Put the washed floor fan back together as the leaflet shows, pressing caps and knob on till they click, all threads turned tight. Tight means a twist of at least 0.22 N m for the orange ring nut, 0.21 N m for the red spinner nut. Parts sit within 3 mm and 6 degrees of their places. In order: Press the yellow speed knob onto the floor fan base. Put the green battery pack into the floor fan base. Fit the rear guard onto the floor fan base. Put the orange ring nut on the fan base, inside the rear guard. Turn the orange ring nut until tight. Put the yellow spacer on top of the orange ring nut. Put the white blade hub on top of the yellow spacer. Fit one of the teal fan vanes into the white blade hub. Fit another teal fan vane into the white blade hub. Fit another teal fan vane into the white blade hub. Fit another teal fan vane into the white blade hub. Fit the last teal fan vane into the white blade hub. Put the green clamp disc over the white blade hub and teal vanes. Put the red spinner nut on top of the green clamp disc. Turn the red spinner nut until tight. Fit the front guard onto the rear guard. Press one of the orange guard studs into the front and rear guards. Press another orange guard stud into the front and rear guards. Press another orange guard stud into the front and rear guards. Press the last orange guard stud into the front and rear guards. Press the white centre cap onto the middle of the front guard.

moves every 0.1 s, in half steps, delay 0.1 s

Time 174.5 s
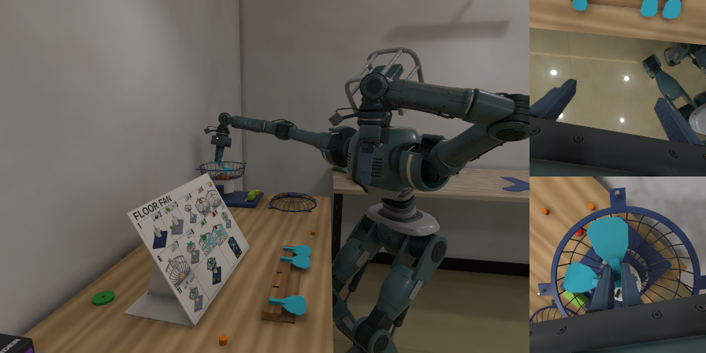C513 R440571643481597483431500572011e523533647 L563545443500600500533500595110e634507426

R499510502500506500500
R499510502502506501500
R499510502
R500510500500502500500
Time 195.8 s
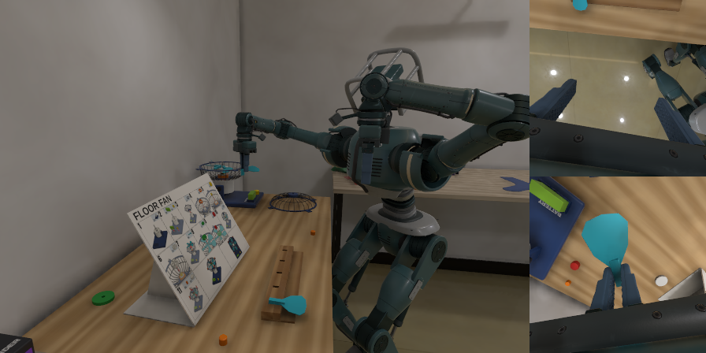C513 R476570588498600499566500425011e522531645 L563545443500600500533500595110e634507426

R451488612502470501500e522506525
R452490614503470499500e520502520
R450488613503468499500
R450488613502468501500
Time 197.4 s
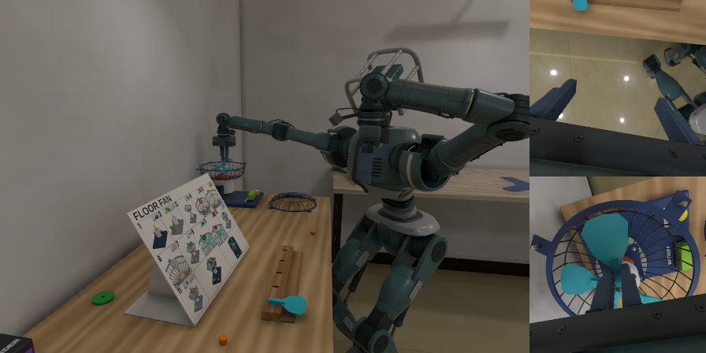C513 R447573656500600501598500478011e519533643 L563545443500600500533500595110e634506426

hold
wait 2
R498500499500498500500
R497502497498496499500
R496506494
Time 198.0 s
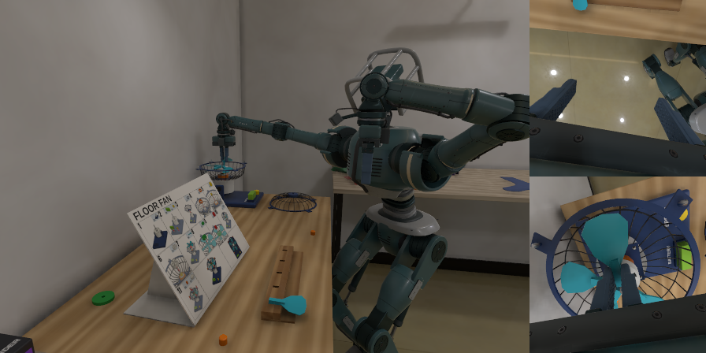C513 R447573656500600501598500479011e519533642 L563545443500600500533500595110e634507426

R498508495498498499500
R499510497
R500512500
R500512500
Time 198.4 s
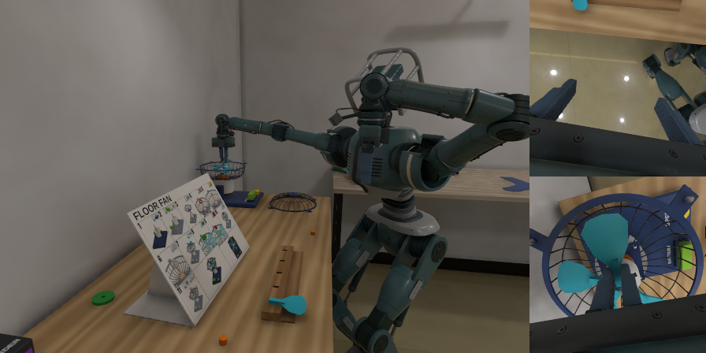C513 R446575655500600500598500481011e519534642 L563545443500600500533500595110e634506426

R500510500
R500510500
R500512500
R500510500
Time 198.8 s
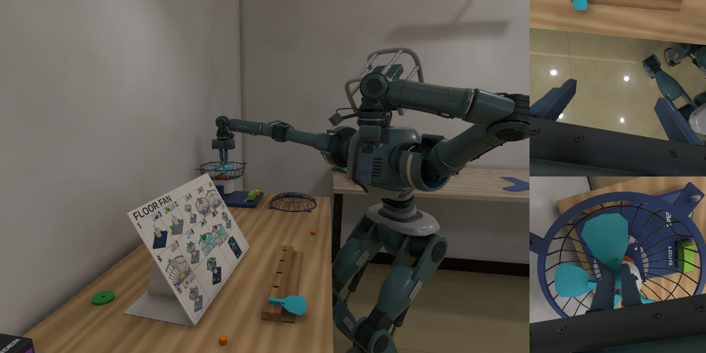C513 R446577655500600500598500481011e519535642 L563545443500600500533500595110e634507426

R500506500
hold
hold
R500500500501500498511 L480518491500498500460
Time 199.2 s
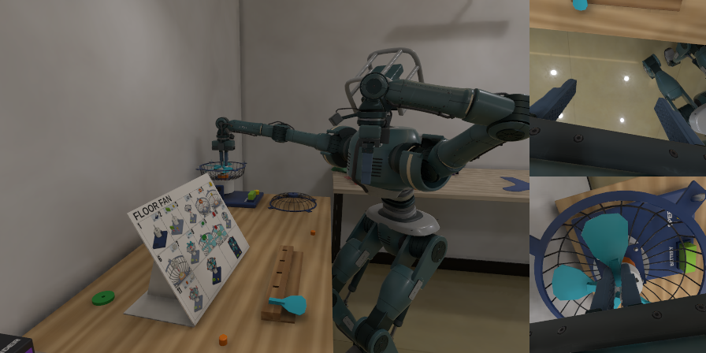C513 R446578655500600500598500481011e519535643 L563545443500600500533500595110e634507426

R501494498 L457540483500496500460
R502470495 L433560473501494503460
R508444486 L422568468501494503460
R526444461e527480527 L425568467501494503460
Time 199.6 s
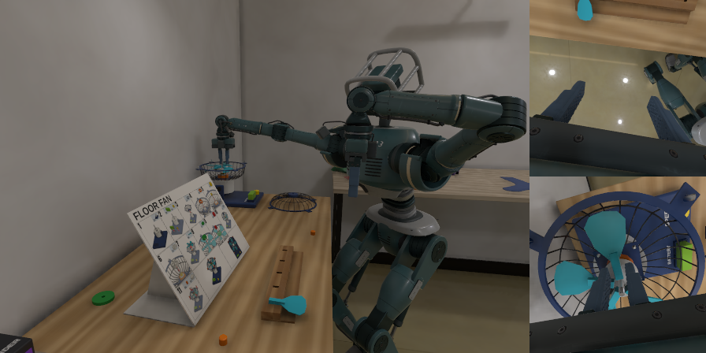C513 R447574654501600500598499481022e519534642 L552554439499600501530500596083e628507425

R541456437 L429566468500494504460
R554466423 L428566470500494504460e440528497
R561470411 L421570467498494504500
R565472402498500499500 L415576465500494504500
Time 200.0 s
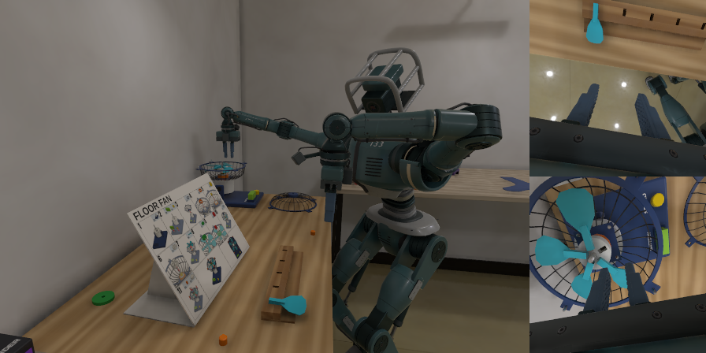C513 R456564641500600501598500481022e526532649 L537569432498600501525499597047e615511425

R568472401 L413576464500494504500
R570472402 L413578464500492504500
R569472399 L413578464500492504500
R568472401 L423582466498494504500
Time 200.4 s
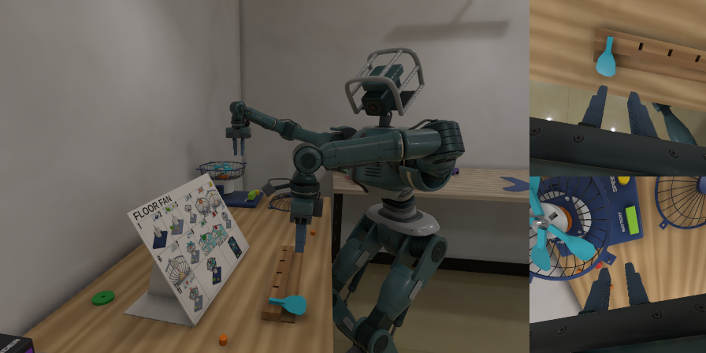C513 R471558620500600501598500481022e530534654 L518586425496600502520499598030e598520427

R569472399e495480491 L435592473498496504500
R569472399 L455590482
R568470401 L478574490499498502500
R567470403 L493548497
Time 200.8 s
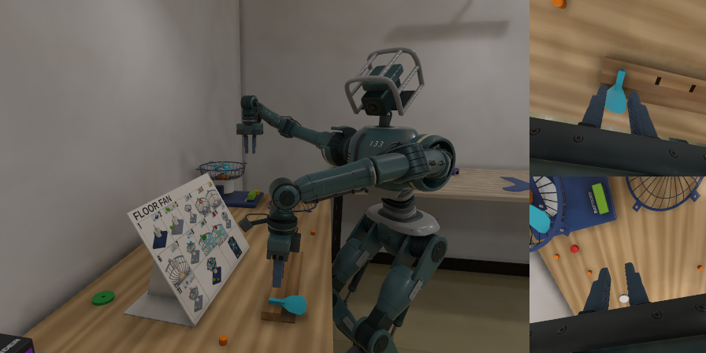C513 R485552599500600501598500481022e528530652 L507605420495600501518500598030e583533433

R567472403 L498522499
R560476415
R544482436e485470469
R526490461e495478482
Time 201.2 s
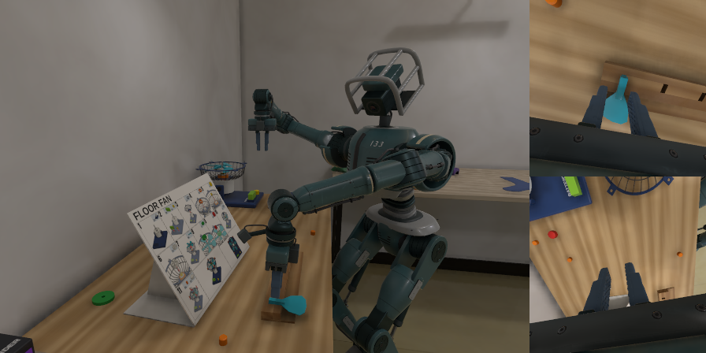C513 R498547580500600501598500481022e523524644 L506609420494600501517500598030e581536433

R512496483
R502498495498500499500
hold
hold
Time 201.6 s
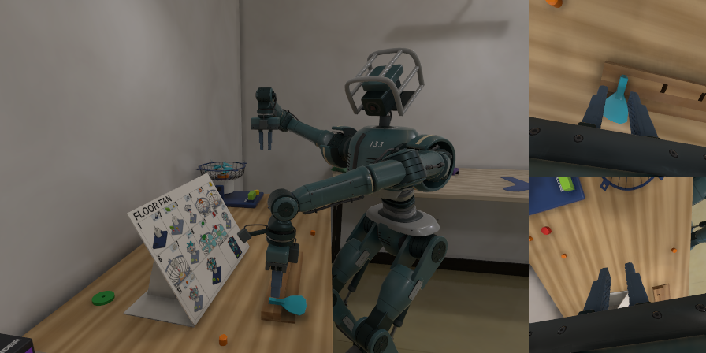C513 R501546577500600501598500481022e523521642 L506609420494600501517500598030e581537433

L501514507502500501500
L501528512503500499500
L500532509
L498526504
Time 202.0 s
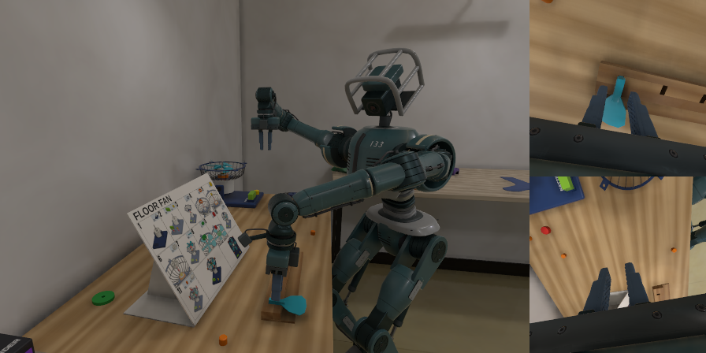C513 R501546577500600500598500481022e523521642 L506613421495600502517499598030e581538433

L499524502
L500522500
hold
L500504500
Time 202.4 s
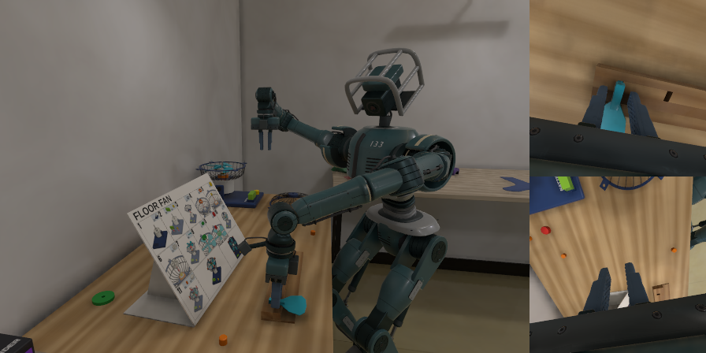C513 R501546577500600500598500481022e523521642 L506618422495600502517499598030e580541434

hold
L500500500500500500470
hold
hold
hold
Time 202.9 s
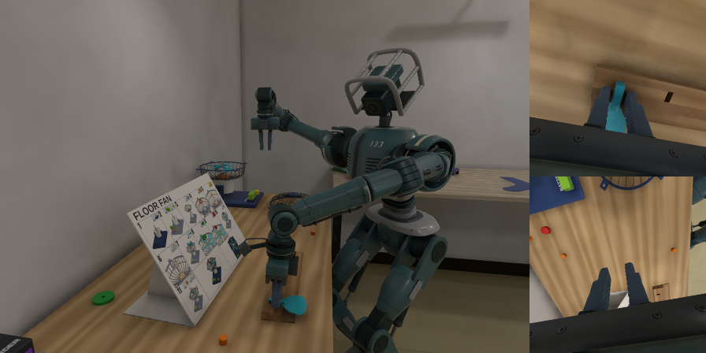C513 R501546577500600500598500481022e523521642 L506618422495600502517499598018e580541434

hold
hold
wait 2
L503468499
L509434500500494500500e517454492
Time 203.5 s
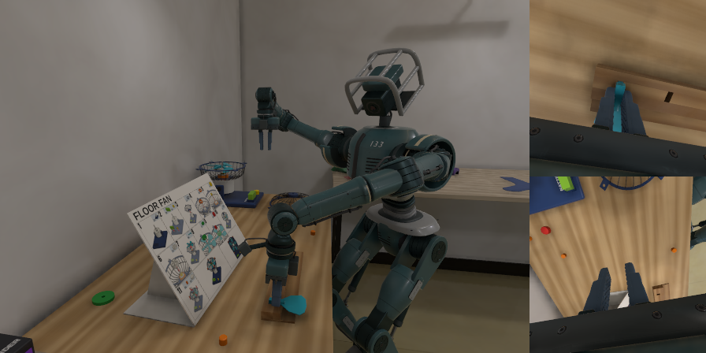C513 R501546577500600500598500481022e523521642 L506618422495600502518499598011e581540433

L531410499500472500500
L556404497501448498500
R500500500 L574406496503434497500
L583410495504428495500e589450467
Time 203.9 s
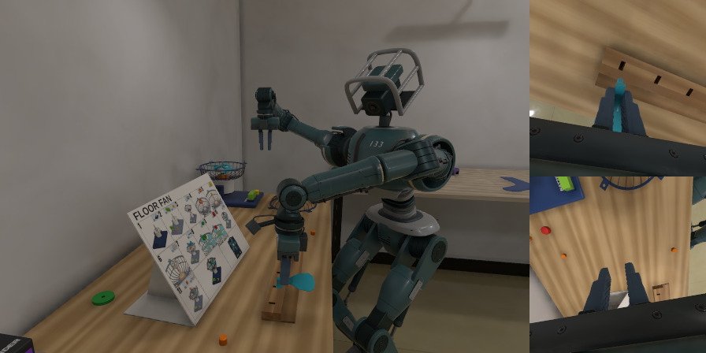C513 R501546577501600500598500481022e523521642 L513601421494600500497499600011e589528430

L585412496504424495500
L585410496502422496500
L587410497502422496500e587476482
L588410495504422495500
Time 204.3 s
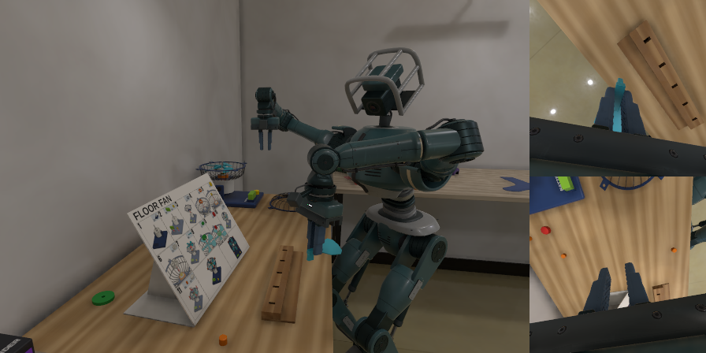C513 R501546577501600500598500481022e523521642 L531581420496600500445498583011e608518424

L588410493504422495500
L588410495503422497500
L584412498503424497500
L580418498505428498500
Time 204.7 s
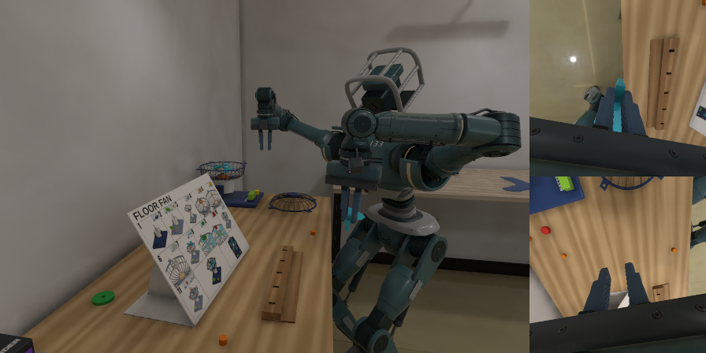C513 R501546577501600500598500481022e523521642 L549562419497600499408498539011e626515422

L564434498503442497500
L545454498503460499500
L521476498501480498500
L507492499
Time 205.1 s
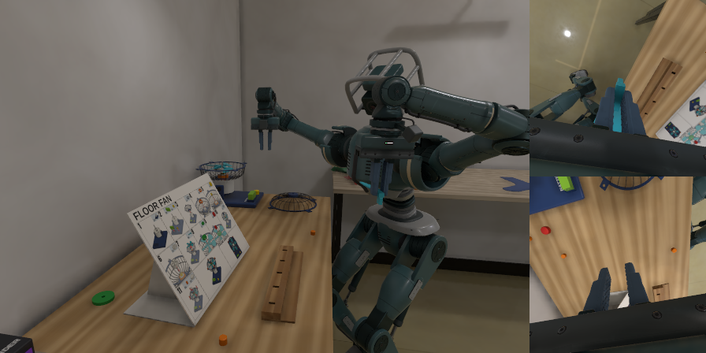C513 R501546577501600500598500481022e523521642 L563547418497600501400497497011e637514422

hold
hold
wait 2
B500500498
B500499494
